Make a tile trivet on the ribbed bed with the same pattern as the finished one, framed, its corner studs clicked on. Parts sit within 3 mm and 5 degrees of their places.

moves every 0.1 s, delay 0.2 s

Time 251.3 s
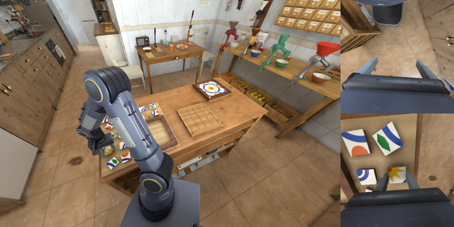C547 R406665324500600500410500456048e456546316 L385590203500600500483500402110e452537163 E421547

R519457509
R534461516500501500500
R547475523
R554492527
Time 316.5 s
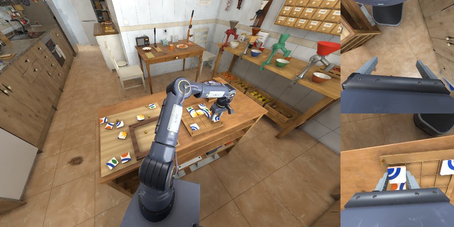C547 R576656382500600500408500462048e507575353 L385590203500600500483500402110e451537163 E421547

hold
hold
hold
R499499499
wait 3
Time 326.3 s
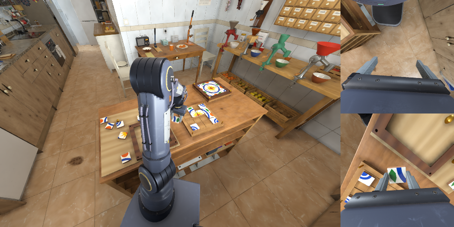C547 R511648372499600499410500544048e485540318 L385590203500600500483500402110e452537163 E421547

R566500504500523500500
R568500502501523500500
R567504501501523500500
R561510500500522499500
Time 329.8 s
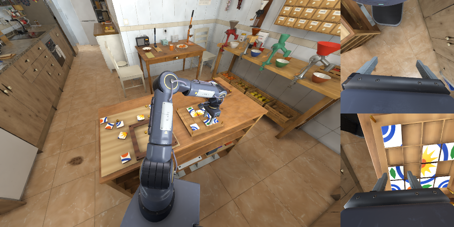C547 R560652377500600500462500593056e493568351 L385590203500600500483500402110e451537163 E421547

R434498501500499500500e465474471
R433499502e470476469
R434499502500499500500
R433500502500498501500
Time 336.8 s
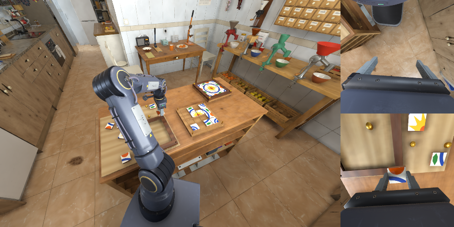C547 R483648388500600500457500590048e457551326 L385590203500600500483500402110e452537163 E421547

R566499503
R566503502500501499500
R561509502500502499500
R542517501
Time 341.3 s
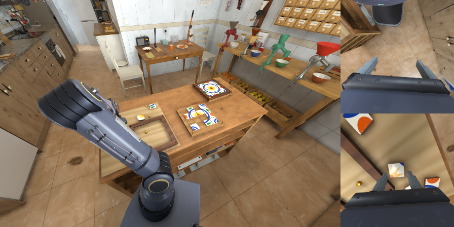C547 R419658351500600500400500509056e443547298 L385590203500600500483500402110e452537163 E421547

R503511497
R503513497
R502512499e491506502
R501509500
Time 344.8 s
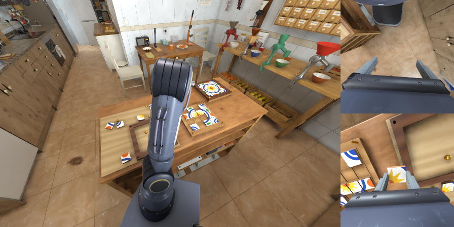C547 R504649373499600500402499479048e502540313 L385591203500600500483500402110e452537163 E421547

R560499514500494500500
R558503514500494499500
R553508513501494499500
R536515509501495500500
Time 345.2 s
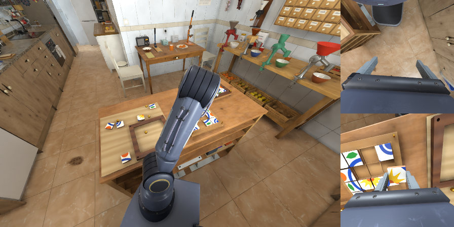C547 R530649380499600500405499470048e520547316 L385590203500600500483500402110e452537163 E421547

R519520504500496500500
R506513501
R500503500501499499500
hold
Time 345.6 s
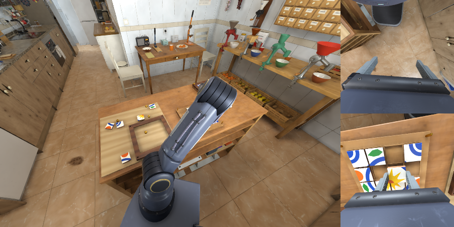C547 R546656384499600500407499463048e533556319 L385590203500600500483500402110e451537163 E421547

R499499499500500500500
hold
R500499500
R500499500
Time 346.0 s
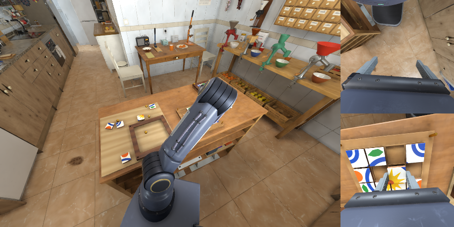C547 R547657384500600500408500462048e533557319 L385590203500600500483500402110e452537163 E421547

R500504499
R500508499
R500509499
R500507499500500500510
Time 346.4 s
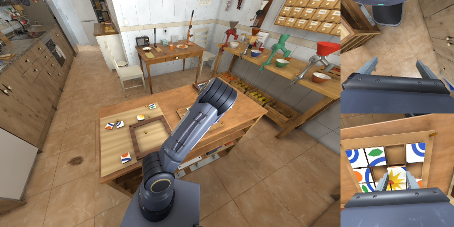C547 R547657384500600500408500462048e533557320 L385590203500600500483500402110e452537163 E421547

R500504499500500500508
hold
hold
hold
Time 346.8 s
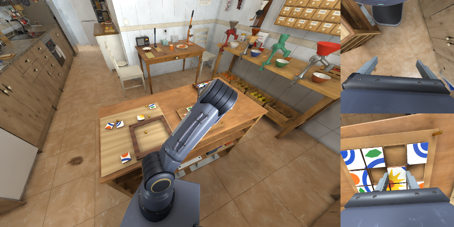C547 R547661384500600500408500462048e535559320 L385590203500600500483500402110e451537163 E421547

hold
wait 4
R499499500
hold
hold
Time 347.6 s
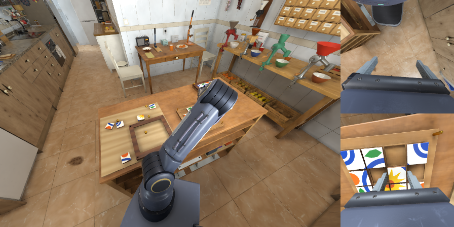C547 R547661384500600500407500462056e535559320 L385590203500600500483500402110e451537163 E421547

R500499499
hold
R499496499
R496483499
R490470498e481482493
R470472497
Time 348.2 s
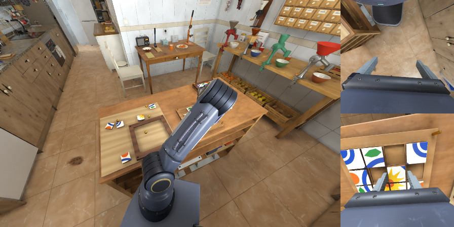C547 R546660384500600500407500462056e534558320 L385590203500600500483500402110e451537163 E421547

R450484496500499500500
R439493495
R436498495500499500500
R436499495500499500500
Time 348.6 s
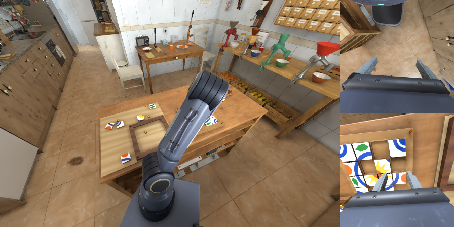C547 R531650383500600500408500461056e524550318 L385590203500600500483500402110e452537163 E421547

R437499495500499500500e472490503
R438499495500499501500e476493504
R438500495500499501500e482497505
R438500495500498501500
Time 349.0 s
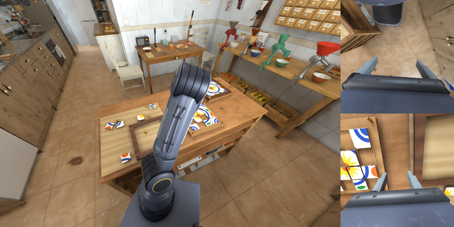C547 R504650381501600500408501460056e512545318 L385590203500600500483500402110e452537163 E421547

R439499495
R438499495500499500500
R439499495500499500500
R438499496
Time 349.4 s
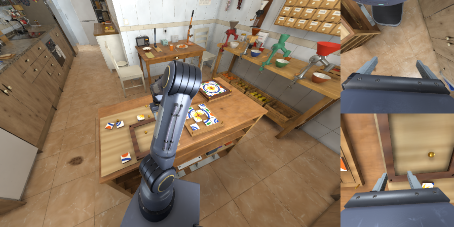C547 R477650378500600500409500458056e506544321 L385590203500600500483500402110e452537163 E421547

R438500495500499501500e490517529
R436500495500498501500e484519532
R437499495
R438499495
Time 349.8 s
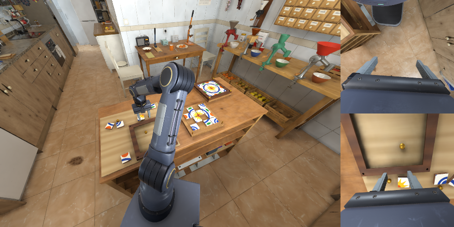C547 R450650376500600500410500457056e503551332 L385590203500600500483500402110e452537163 E421547

R438500495500499500500
R439504495501498500500
R444508495e466534527
R459514495500499501500e475534523
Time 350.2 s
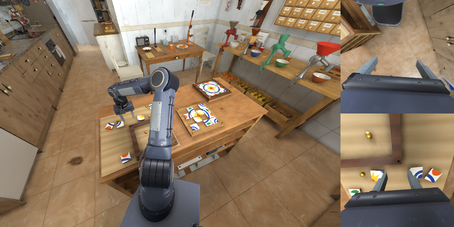C547 R423651374501600500411500455056e492562346 L385591203500600500483500402110e452537163 E421547

R477518497500499501500e486528517
R491512498e494516510
R498503499
hold
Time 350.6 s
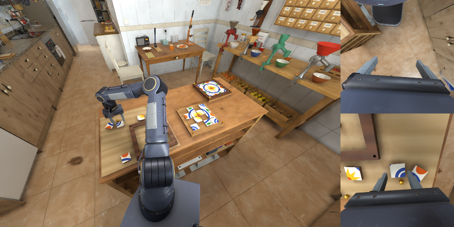C547 R407657372500600500411500454056e481575356 L385590203500600500483500402110e452537163 E421547

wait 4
R502498499
hold
R501499499
hold
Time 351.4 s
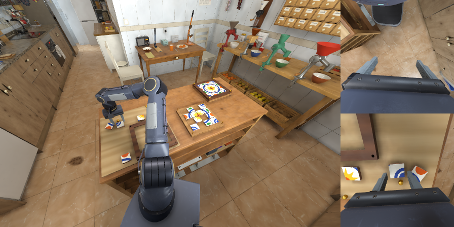C547 R407658372500600500411500454056e481576357 L385591203500600500483500402110e452537163 E421547

hold
R501507499
R501515499500501500500
R501515499
R501510499
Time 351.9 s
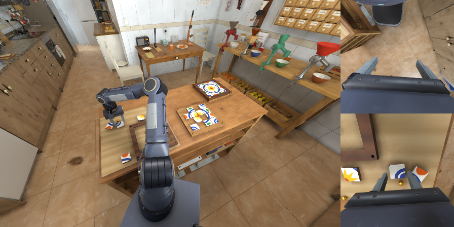C547 R407660372500600500411500454056e481577357 L385591203500600500483500402110e452537163 E421547

R501504499
hold
R500499499
R500499499500500500483
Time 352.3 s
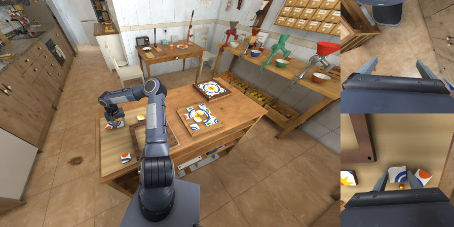C547 R408664372500600500411500455056e480579358 L385591203500600500483500402110e452537163 E421547

hold
hold
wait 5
R503482499
R507466500
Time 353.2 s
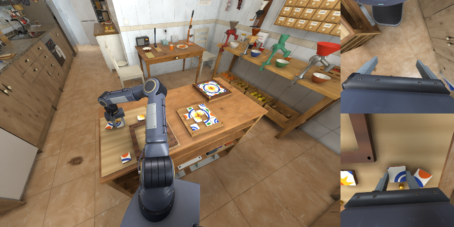C547 R407664372500600500411500455048e480580358 L385591203500600500483500402110e452537163 E421547

R523462505
R541468509
R554481512500501500500
R559492513
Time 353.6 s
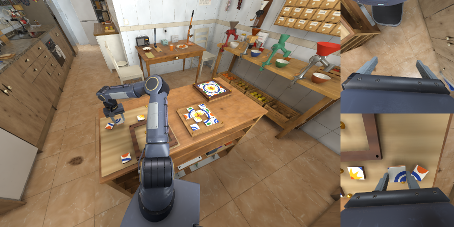C547 R412653374500600500411500454048e485573355 L385591203500600500483500402110e452537163 E421547

R561498514500501500500e536482478
R560500514500501500500e531483477
R561499514500502500500
R563499514
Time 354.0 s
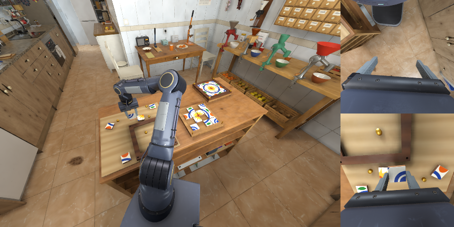C547 R435648380500600500410500456048e502564347 L385591203500600500483500402110e452537163 E421547

R561499514
R562499515500501500500
R561499514500502499500
R560499513
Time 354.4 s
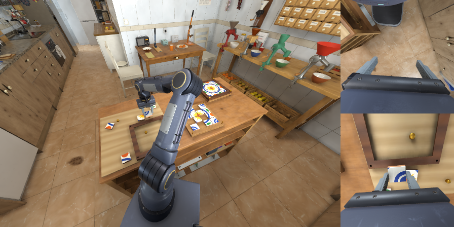C547 R461649387499600500410500457048e514559337 L385591203500600500483500402110e452537163 E421547

R560499514500501500500
R562499515500501500500
R561500514
R560500514500501499500
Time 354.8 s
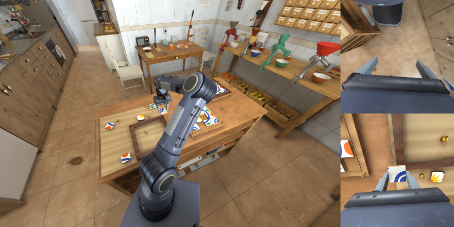C547 R487648394500600500409500459048e524559332 L385591203500600500483500402110e452537163 E421547

R561502514500502500500
R555506512
R540515508501501499500
R521520504501501499500
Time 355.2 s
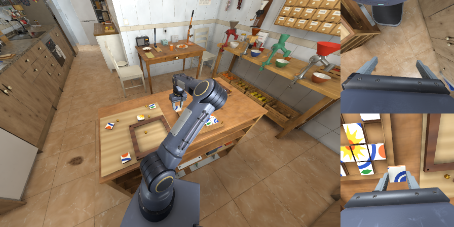C547 R513649401499600499408499460048e534565330 L385590203500600500483500402110e452537163 E421547

R507513502
R501504500
hold
hold
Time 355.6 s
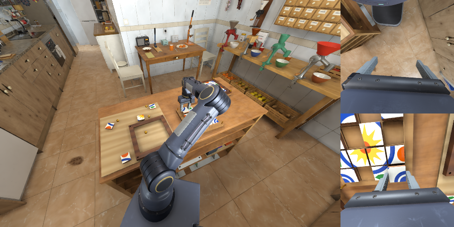C547 R524656404500600500408500462048e538571331 L385590203500600500483500402110e451537163 E421547

hold
R500499499
hold
R499499499
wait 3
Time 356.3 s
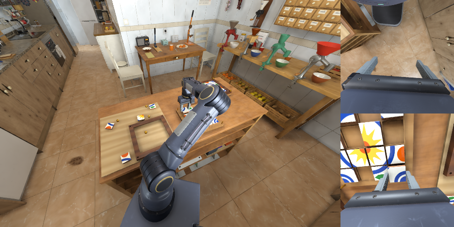C547 R524656404500600500408500462048e538571331 L385590203500600500483500402110e452537163 E421547

R501503499
R501507499
R500508499
R500506499500500500510
R500503499500500500508
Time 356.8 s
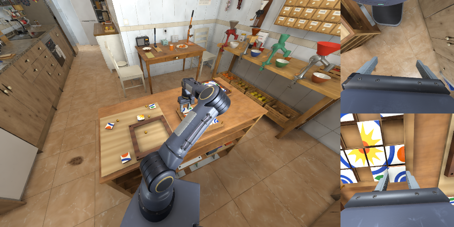C547 R524658404500600500408500462048e539572332 L385590203500600500483500402110e452537163 E421547

hold
hold
hold
hold
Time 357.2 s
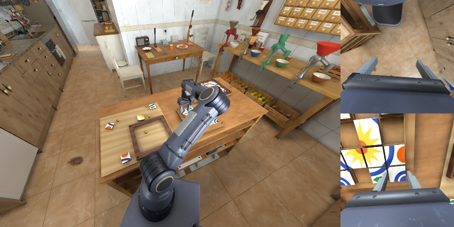C547 R524660404500600500408500461058e539573332 L385590203500600500483500402110e452537163 E421547

hold
hold
R496484498
R488470496
R469474491500501500500
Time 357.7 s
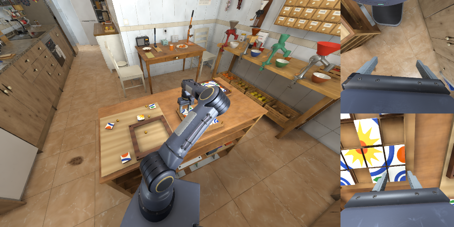C547 R524659404500600500408500462056e539573332 L385590203500600500483500402110e451537163 E421547

R450487487500503500500
R441495485500505500500
R440498485500505500500
R439499484500506500500
